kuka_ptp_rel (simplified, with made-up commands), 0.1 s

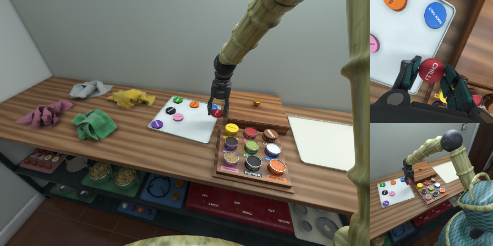R joints 143 -2 8 99 -5 -43 23, 768 -141 909, 1 0 -100, -21 -98 0, 56. Torso joints 526. Base. Head 1 41. Camera 134 2 1382, 75 2 -66, 2 -100 0

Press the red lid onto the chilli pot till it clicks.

PTP_REL {A1 1.51, A2 1.76, A3 -0.65, A4 2.37, A5 -1.47, A6 0.72, A7 -0.28}
GRIP(46.4)
